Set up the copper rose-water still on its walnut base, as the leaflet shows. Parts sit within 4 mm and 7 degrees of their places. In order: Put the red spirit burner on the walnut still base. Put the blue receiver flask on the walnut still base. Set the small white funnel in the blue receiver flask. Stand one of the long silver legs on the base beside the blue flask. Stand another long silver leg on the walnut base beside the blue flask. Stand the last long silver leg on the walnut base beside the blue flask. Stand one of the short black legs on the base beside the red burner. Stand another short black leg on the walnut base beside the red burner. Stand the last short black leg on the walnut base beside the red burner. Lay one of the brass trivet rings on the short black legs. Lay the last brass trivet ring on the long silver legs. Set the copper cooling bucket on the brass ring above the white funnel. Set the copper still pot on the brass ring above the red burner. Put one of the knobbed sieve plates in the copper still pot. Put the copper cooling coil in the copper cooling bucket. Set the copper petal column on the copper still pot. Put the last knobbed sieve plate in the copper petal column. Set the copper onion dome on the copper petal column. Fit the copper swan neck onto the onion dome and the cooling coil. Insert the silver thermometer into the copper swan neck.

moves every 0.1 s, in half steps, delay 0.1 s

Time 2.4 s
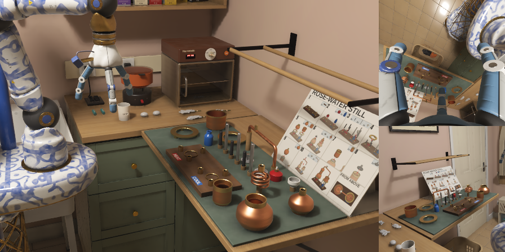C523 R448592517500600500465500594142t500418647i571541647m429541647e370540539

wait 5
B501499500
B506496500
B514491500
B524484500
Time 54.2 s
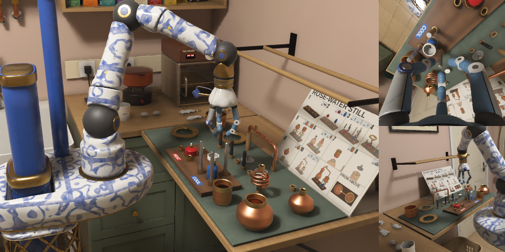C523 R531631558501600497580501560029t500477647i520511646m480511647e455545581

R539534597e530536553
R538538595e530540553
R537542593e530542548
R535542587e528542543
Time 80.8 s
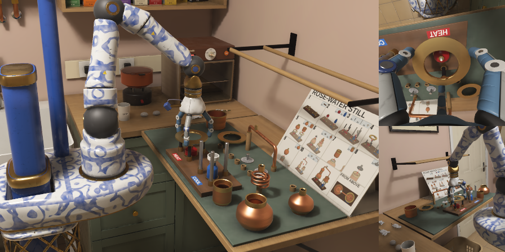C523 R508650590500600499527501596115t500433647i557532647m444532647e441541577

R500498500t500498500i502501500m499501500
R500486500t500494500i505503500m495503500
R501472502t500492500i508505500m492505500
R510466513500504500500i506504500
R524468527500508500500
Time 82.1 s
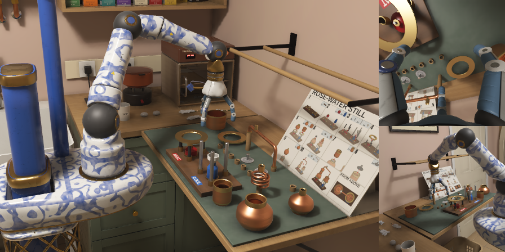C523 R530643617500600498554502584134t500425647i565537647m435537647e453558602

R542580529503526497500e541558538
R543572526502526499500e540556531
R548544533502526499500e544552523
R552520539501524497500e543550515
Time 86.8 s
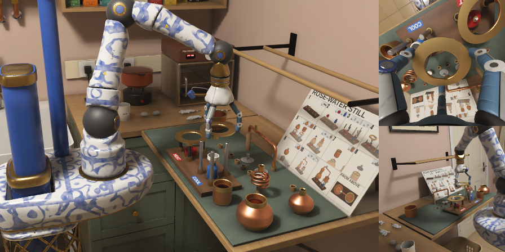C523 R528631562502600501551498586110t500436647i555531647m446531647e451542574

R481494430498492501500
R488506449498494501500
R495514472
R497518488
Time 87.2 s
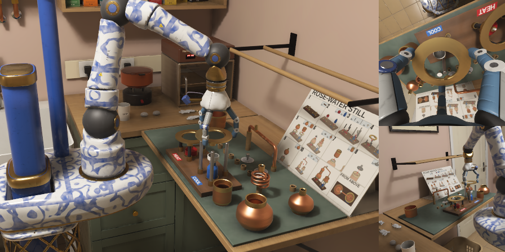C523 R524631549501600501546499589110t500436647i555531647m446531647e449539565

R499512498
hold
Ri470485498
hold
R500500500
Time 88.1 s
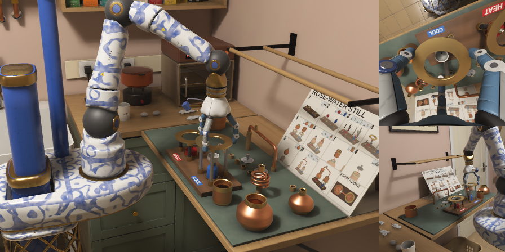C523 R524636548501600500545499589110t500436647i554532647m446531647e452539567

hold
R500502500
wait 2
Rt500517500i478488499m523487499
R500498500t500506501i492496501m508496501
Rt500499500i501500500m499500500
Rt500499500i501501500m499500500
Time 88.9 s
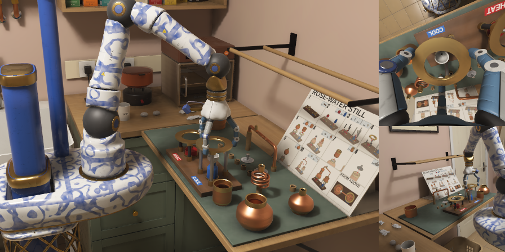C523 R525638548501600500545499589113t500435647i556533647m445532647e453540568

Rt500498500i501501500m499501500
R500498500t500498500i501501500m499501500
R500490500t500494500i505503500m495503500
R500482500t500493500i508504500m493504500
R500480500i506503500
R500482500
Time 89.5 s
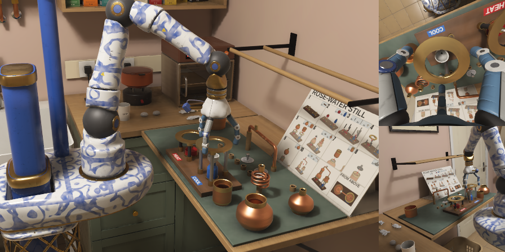C523 R525636548501600500545499589125t500429647i561536647m440535647e452540567

R500488500
Rm499500500
hold
hold
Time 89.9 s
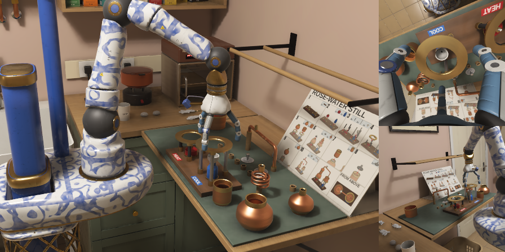C523 R525633548501600500545499589131t500426647i564537647m437537647e451539565

R499490509t500503500i499499500m502499500
R499480524t500509500i494497500m507496500e489498504
R497478553t500512500i491495500m510494500
R497484579i491495500m509495500
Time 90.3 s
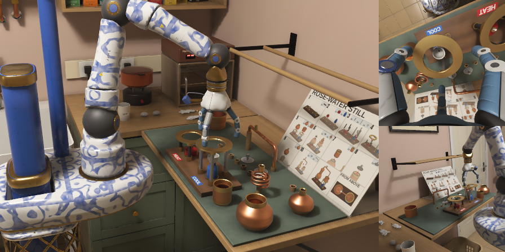C523 R524630551501600500545499589121t500432647i560535647m441534647e449539565

R497490596502498499500t500505500i498498500m504498500
R499496606i497498500m502499500e489508537
R500500608502498499500t500498500e493514548
R501506610502498499500t500500499e497516551
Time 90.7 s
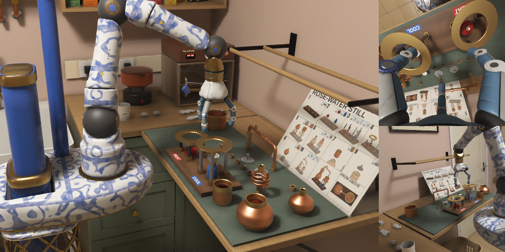C523 R524629572502600500544499590107t500439647i554531647m447531647e446539571

R500510608504498499500t500501500i497499500m504497500e499518552
R500512608t500509500i488493500m514492500e500522554
R500514608504498499500t500502500i499499500m502499500e502524553
R499516606t500499500i502501500m496502500e501526551
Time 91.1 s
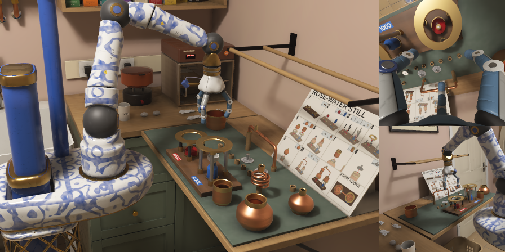C523 R524631595502600501543498590093t500443647i547527647m455526647e445544583

R497518605502498499500e503528551
R495518605502498499500i503502499e503532551
R497518607504498499500e502534549
R497518607504498499500e505536550
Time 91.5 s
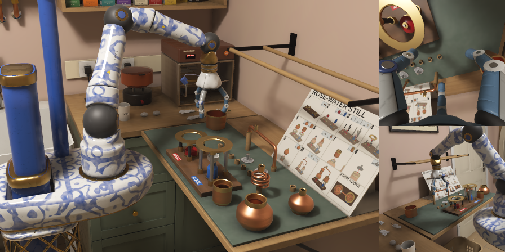C523 R523635618503600502542497591103t500440647i552530647m448530647e445550594

R501518605504498499500e509538548
R505518605504498499500e515544548
R516518604504498499500e526550548
R527520601504498499500e538558547
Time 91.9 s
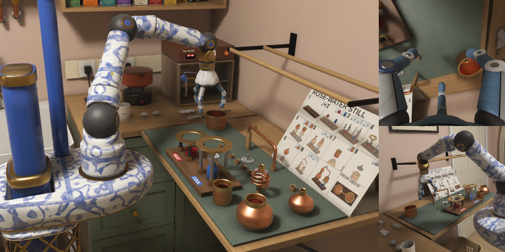C523 R524639641504600503541496591104t500440647i552530646m448530647e447559605

R540524596504498499500
R548526588504498499500
R545532570504498499500
R540538551
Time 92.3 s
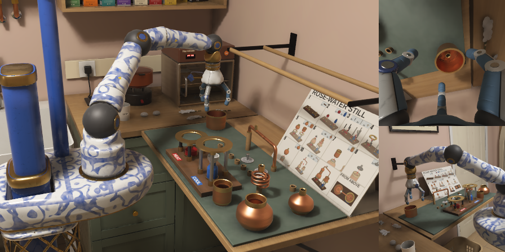C523 R531644661504600503540495592104t500440647i552530646m448530647e458573615

R526534528
R514526509
R504512499
R501504497
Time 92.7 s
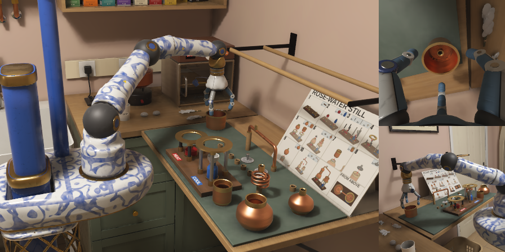C523 R536651666504600504539494592104t500440647i552530646m448530647e466582618

hold
hold
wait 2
R502508499t500507500i495497500m504498500
R502520499501500497500
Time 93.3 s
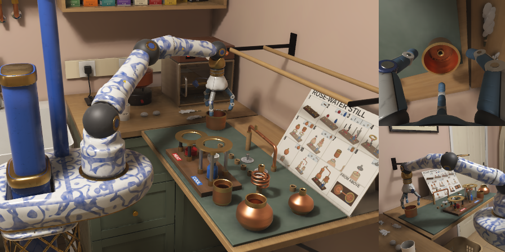C523 R536651666505600505539494592104t500440647i552530646m448530647e465582618

R501532497i495497500
R499536498t500501500i495497500m504498500
R500532500i495497500m504498500
R500522500t500501500i495497500m504498500
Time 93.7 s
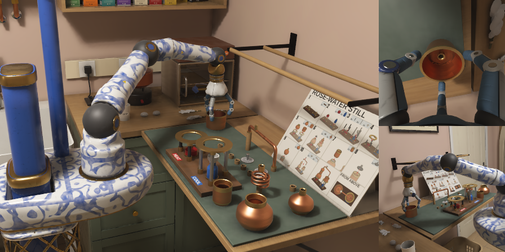C523 R536658666506600505539493592091t500446647i546527646m453527647e464583619

R500510500t500502500i495497500m504498500
Rt500503500i499500500m504498500e498508505
Rt500503500m504498500
Rt500504500m500500499
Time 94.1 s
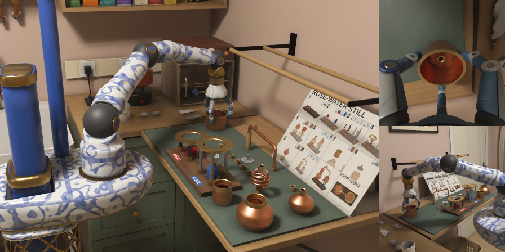C523 R536660666506600505539493592085t500448647i543525646m457525647e464584619

Rt500505500
Rt500502500i496497500m504498500
Rt500508499i487492499m514492499
Rt500515497i479487496m522487496
R499498498t500517497i477487495m523486495
R499486496m523487495
R495474493
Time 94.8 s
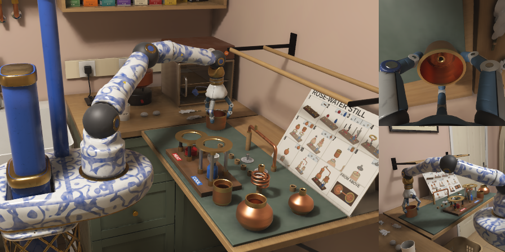C523 R536660666506600505539493592080t500451647i541524647m459524647e464585620

R483466474
R470462452i478488495
R460458428
R459460413
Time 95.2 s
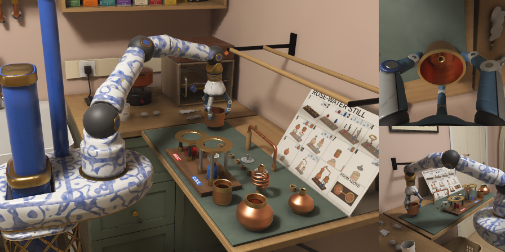C523 R533654661506600506539492592080t500451647i541524647m459524647e459577617

R464462405e450432460
R472460403
R482458402
R490458400
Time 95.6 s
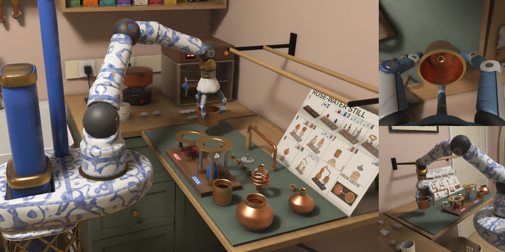C523 R525646642506600506539492592080t500451647i541524647m459524647e448562608

R496458398e485454446
R501456400e489460446
R503456400e493462445
R507456398e496464441
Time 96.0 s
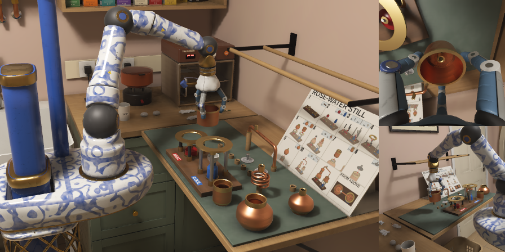C523 R524637621506600506539492592080t500451647i541524647m459524647e445551595

R505456399e494466438
R503456400e494468436
R500458399e492470432
R500460397e493474429
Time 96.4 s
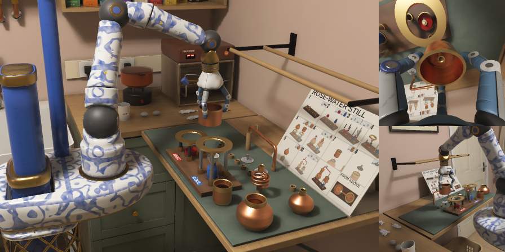C523 R525628600506600506539492592080t500451647i541524647m459524647e444543582

R501464394e493478428
R501466394e492482430
R501470394e491486445
R499474395
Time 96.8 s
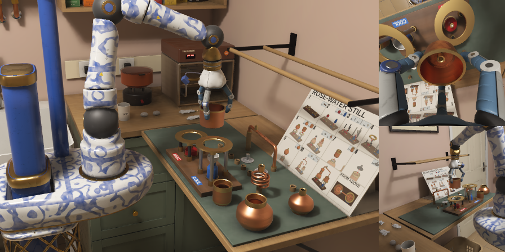C523 R524621578506600506539492592080t500451647i541524647m459524647e442538566

R500480397497500499500
R501488400
R502502418
R502514439
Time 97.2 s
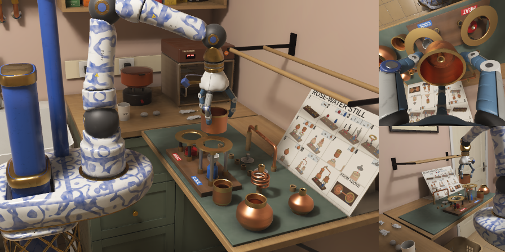C523 R524617556506600506538492592080t500451647i541524647m459524647e442537560

R502518467i477489495m523488495
R501518487
R499512498
hold
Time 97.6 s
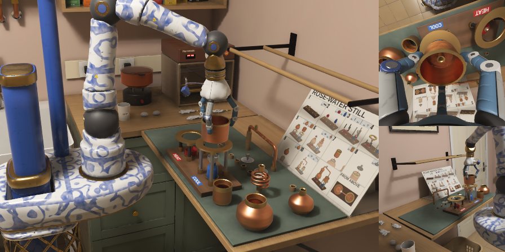C523 R525621548506600506539493592080t500451647i541524647m459524647e444536555

hold
hold
R499506498
R499514498501500502500
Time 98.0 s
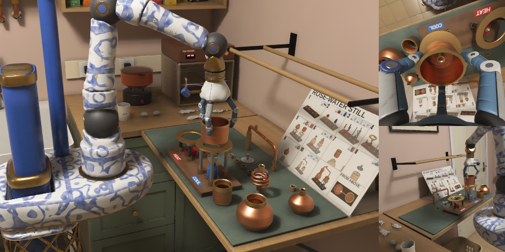C523 R525622548506600505539493592080t500452647i541524647m459524647e443536555

R500518500
R500516500
hold
hold
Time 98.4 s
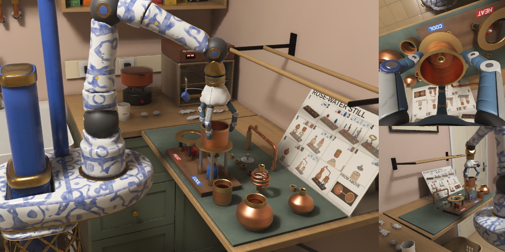C523 R525626548505600506539493592080t500452647i541524647m459524647e445536551

hold
Rt500512499i483491497m517491497
Rt500504500i494497500m506497500
Rt500499500i501500500m499500500
Rt500499500i501501500m499501500
Rt500498500i501501500m499501500
R500498500t500498500i502501500m499501500
R500490500t500495500i505503500m495503500
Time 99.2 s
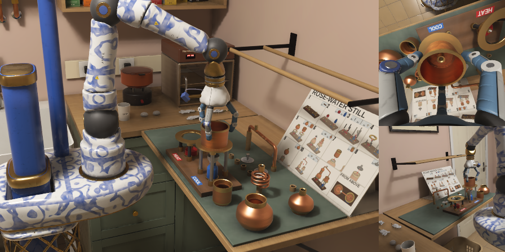C523 R524626548505600506539493592084t500449647i543525647m456525647e445536551

R500480500t500493500i507504500m493504500
R500470500
R500466500i503501500
R500470500
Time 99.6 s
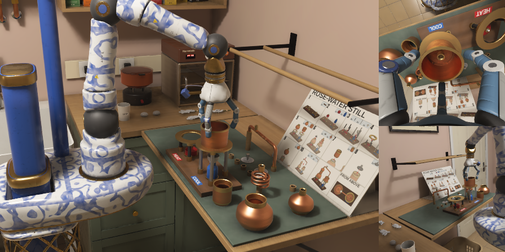C523 R524622548505600505539493592098t500443647i549529647m451529647e444536555

R500480500
R500490500
hold
hold
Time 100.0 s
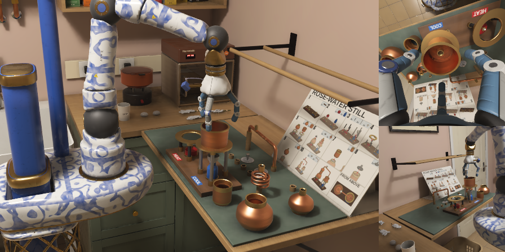C523 R524617548505600505539493592100t500442647i550529647m450529647e443537558

R503490492t500505500i498499500m502499500
R508480482t500510500i493496500m507496500
R518478458t500512500i490494500m510494500
R528484435499500503500t500499500i500500499m500499500e522502394
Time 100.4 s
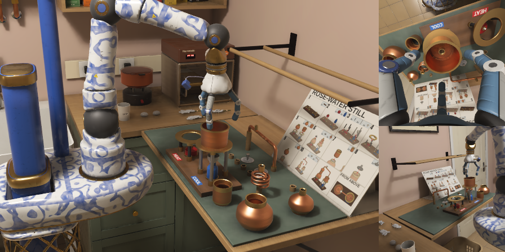C523 R525615546505600505539493592093t500447647i548528647m452528647e443537556

R538494416t500503499i493496499m507496499
R542510410497500503500t500502500i498499500m502499500
R544524409i495497500m504498500
R542536412496500501500t500504500i494497500m506497500e545532418
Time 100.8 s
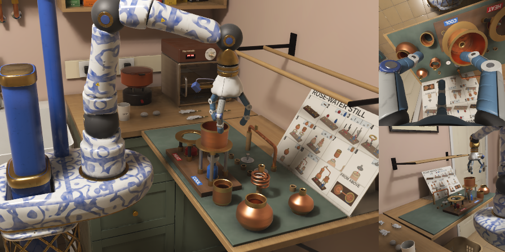C523 R532614530503600505539494592079t500452646i541524646m459524646e450539532

R540548417496500500500t500511498i486492497m515492497e543532435
R539556424496500500500t500503500i497498500m503498500e543534442
R536564428496500501500t500498501i504502501m496502501e543538446
R534566428496500501500
